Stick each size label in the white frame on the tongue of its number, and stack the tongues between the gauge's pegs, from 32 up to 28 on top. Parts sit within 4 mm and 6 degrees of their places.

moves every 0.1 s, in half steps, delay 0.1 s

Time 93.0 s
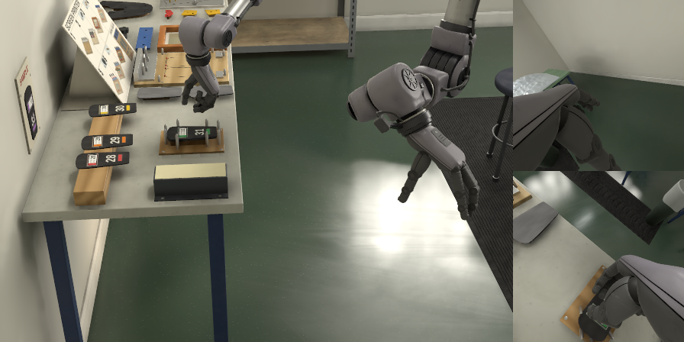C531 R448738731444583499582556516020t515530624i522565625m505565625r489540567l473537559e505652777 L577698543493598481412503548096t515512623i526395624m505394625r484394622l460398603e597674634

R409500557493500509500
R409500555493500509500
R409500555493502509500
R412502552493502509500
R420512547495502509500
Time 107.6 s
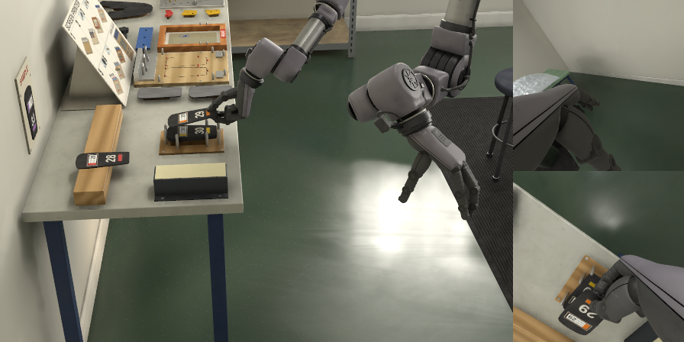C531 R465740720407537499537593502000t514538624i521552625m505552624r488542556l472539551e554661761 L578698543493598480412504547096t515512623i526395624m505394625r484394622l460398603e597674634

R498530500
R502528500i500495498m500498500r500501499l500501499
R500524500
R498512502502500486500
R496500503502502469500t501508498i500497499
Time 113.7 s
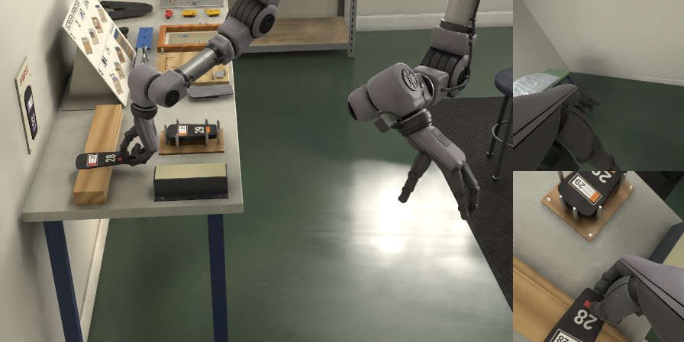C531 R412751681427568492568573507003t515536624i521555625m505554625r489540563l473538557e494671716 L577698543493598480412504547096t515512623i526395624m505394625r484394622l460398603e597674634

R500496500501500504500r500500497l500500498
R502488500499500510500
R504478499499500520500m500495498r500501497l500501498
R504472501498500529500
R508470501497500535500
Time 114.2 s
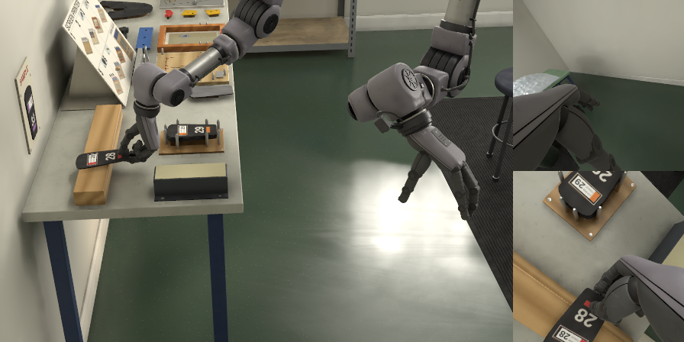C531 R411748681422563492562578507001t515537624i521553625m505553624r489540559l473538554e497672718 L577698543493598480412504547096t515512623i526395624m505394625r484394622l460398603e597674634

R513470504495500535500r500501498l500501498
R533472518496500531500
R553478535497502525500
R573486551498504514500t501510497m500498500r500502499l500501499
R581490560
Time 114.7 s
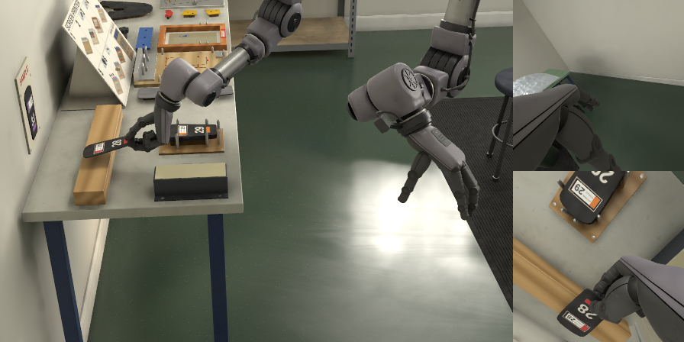C531 R418740684408539492539592504000t515537624i521552624m505551624r488542556l472539551e513675730 L577698543493598480412504548096t515512623i526395624m505394625r484394622l460398603e596674634

R588492565500502500500
R590494567502504500500
R587494563502504500500
R585494561500504498500
R588494565t501511496i500496499m500497498
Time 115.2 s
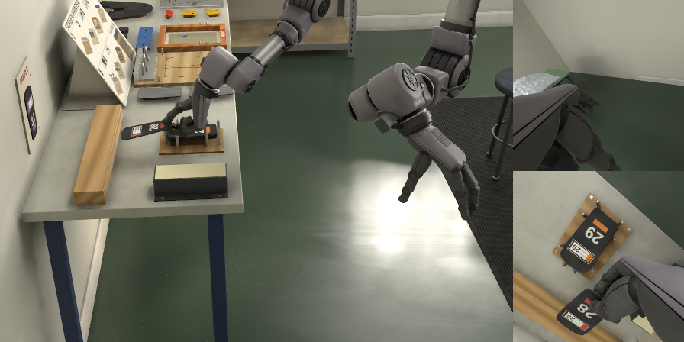C531 R440738700408538494538593503000t515538624i521552624m505552625r488543555l472540551e532672748 L578698543493598481412504547096t515512623i526395624m505394625r484394622l460398603e597674634

R586494565500504500500
R583496563
R576498554500502500500
R552504537500502502500
R529510520501502506500
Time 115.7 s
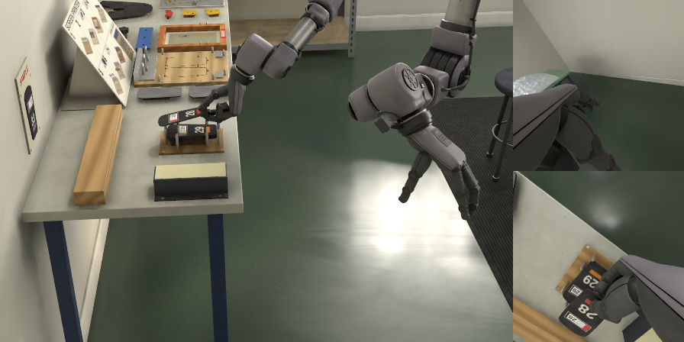C531 R462736717408539497539592501000t515538624i521552625m505552624r488543555l472540551e551662762 L578698543493598481412504547096t515512623i526395624m505394625r484394622l460398603e597674634

R511508507
hold
hold
hold
R498506500504502499500
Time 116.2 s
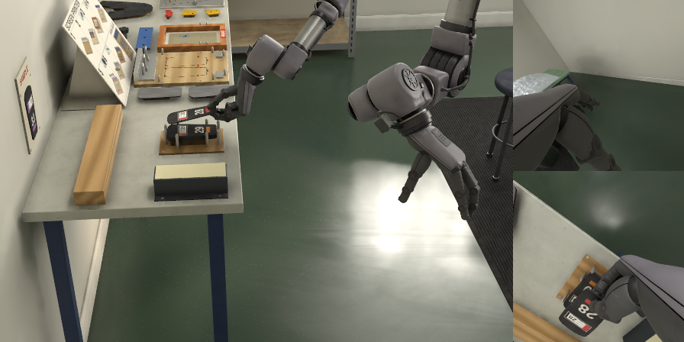C531 R466738719407536498536593501000t515538624i521552625m505552624r488543555l472540551e554660763 L577698543493598480412504547096t515512623i526395624m505394625r484394622l460398603e597674634

R498512500508502497500
R496518501510504497500
R496522501512504496500m500498500
R498524500510504499500
R500524500
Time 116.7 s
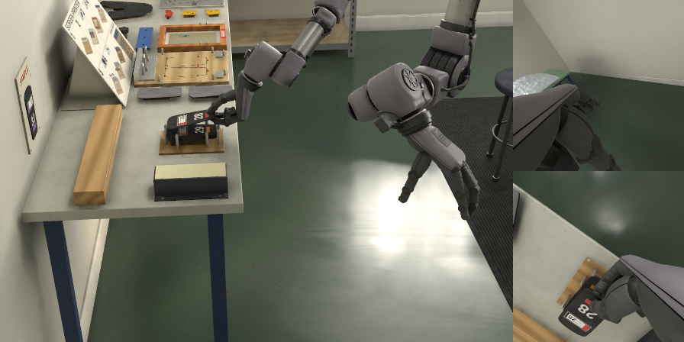C531 R465742720408538503538592507000t515538624i521552625m505552624r488543555l472540551e553662759 L577698543493598480412504547096t515512623i526395624m505394625r484394622l460398603e597674634

R502524500502502502500
R500520500500500500500
R498510500500500486500
R496500503502500469500t501508498
R496496501503500461500t500503500i500499500m500499500
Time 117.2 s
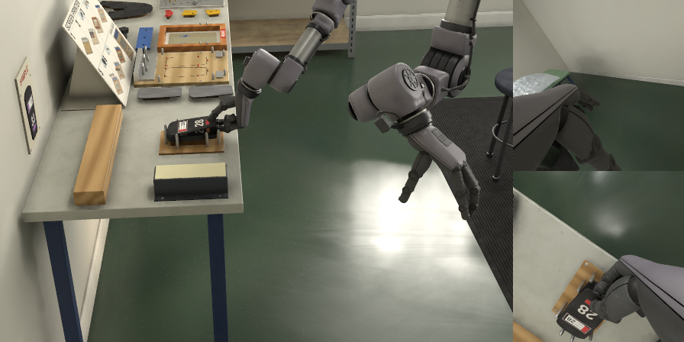C531 R465746720410543504544590509000t515538624i521552625m505552625r488543555l472540551e551665756 L578698543493598480412504547096t515512623i526395624m505394625r484394622l460398603e597674634

R498498498503500459500t500499500i500501500m500501500
R498498498503500459500
R496498499503500459500t500502499i500498499m500499499
R496496499502500457500t500502499i500498499
R494496499503500459500t500500499i500500499m500501500
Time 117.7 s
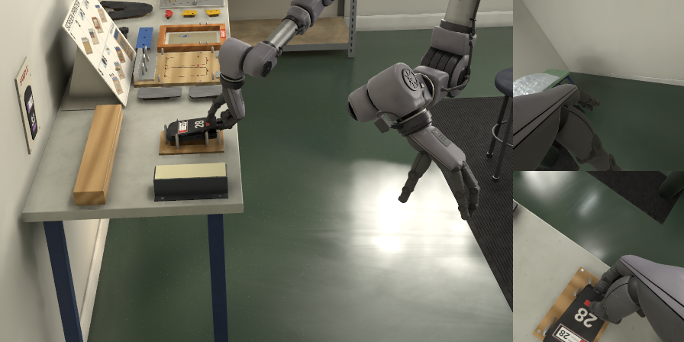C531 R465747720431572505572569511003t515536624i521555625m505553625r488543555l472540551e538666759 L577698543493598480412504548096t515512623i526395624m505394625r484394622l460398603e597674634

R492496499503500459500t500496499i500504499m500505499
R492498499503500459500t500491500i501510500m500513500r500498504l500498504
R494500499504500467500t500486500i501514499m500517499r500499505l500499504
R498502500503502477500t500487500i501512499m500512500r500499505l500499504
R506504501t500495500i500504500m500504500r500499506l500499505
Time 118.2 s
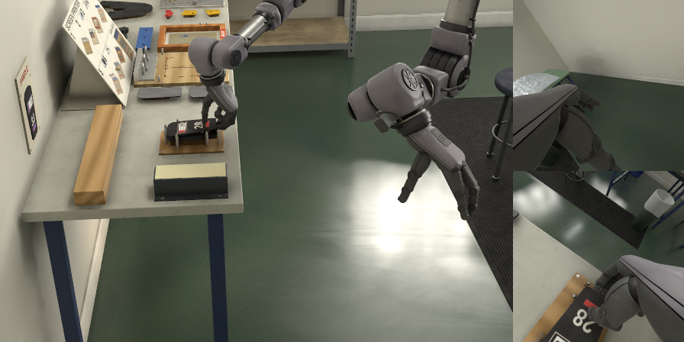C531 R465747720457590507590542512027t515525624i522567625m505568624r488542559l473539554e520666760 L577698543493598480412504548096t515512623i526395624m505394625r484394622l460398603e597674634

R508502503t500502501m500499501
R506502501500500498500i500498501r500499504l500499503
R502500500
Rr500499502l500500501
hold
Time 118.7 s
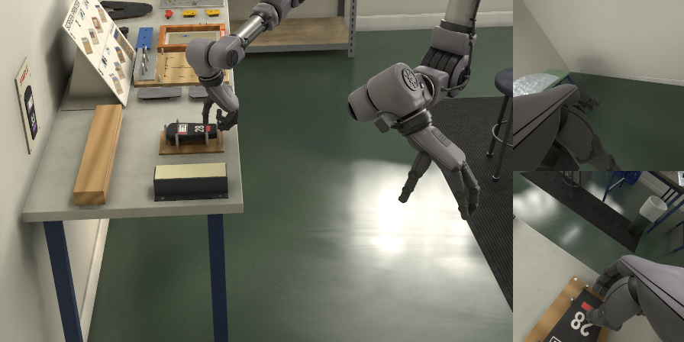C531 R466747720460591507591539512029t515525625i522569625m505569625r489541565l473538559e518666760 L577698543493598480412504547096t515512623i526395624m505394625r484394622l460398603e597674634

R502498500t500498500i500502500m500502500
R502490500t500495500i500505500m500505500
R504476499t500492500i501508500m500508500
R506456501t500490500i501510500m500510500
R512438502498500502500t500489500i501511500m500511500
R521424503493500505500
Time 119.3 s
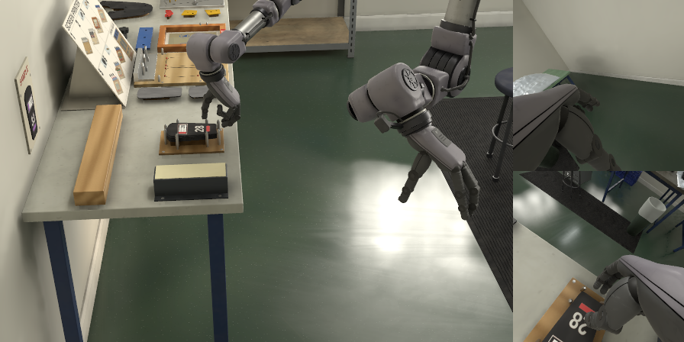C531 R467742720460592507591539512044t515517625i523577625m505577625r489540566l473538560e518665763 L578698543493598480412504548096t515512623i526395624m505394625r484394622l460398603e597674634

R529418504489502508500
R533420506487502508500
R531428504487500508500
R525448503491500505500
R514466502494500503500
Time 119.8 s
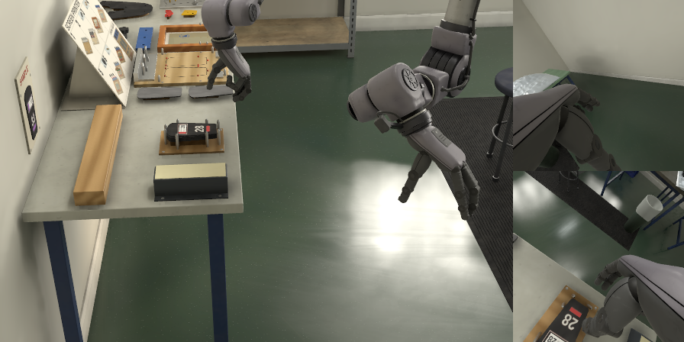C531 R474722720454589500589545507059t515510625i524584625m505584625r489540566l473538560e515650781 L577698543493598481412504548096t515512623i526395624m505394625r484394622l460398603e597674634

R508486499496500501500
R502496500
hold
hold
hold
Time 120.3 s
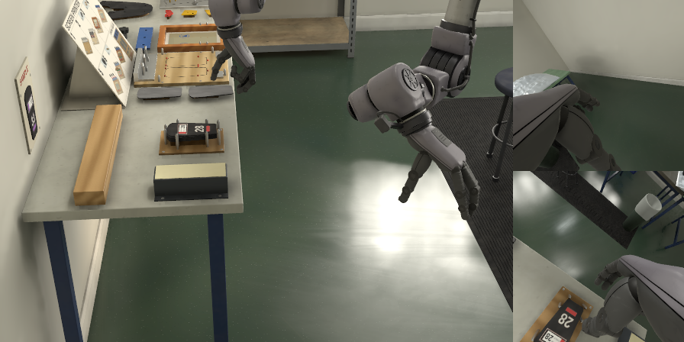C531 R476718721453588497588547506059t515510625i524584625m505584625r489540566l473538560e512643786 L578698543493598480412504547096t515512623i526395624m505394625r484394622l460398603e597674634

hold
hold
hold
hold
hold
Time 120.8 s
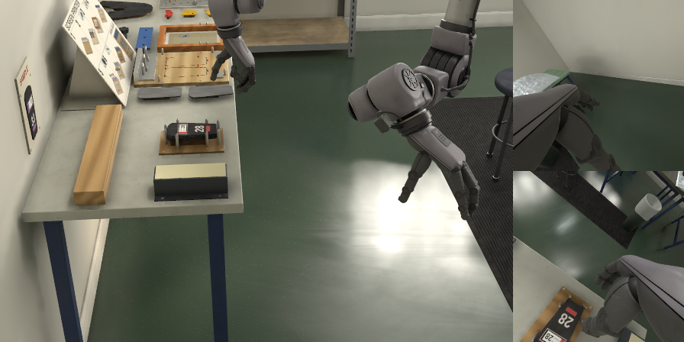C531 R476718721453588497588547506059t515510625i524584625m505584625r489540566l473538560e512643786 L577698543493598480412504547096t515512623i526395624m505394625r484394622l460398603e597674634

hold
hold
hold
hold
hold
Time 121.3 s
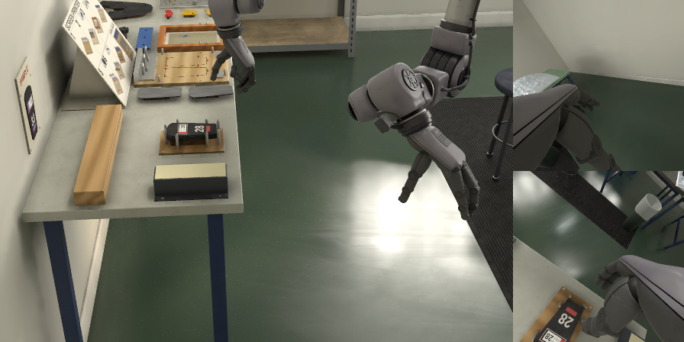C531 R476718721453588497588547506059t515510625i524584625m505584625r489540566l473538560e512643786 L577698543493598480412504547096t515512623i526395624m505394625r484394622l460398603e597674634

done
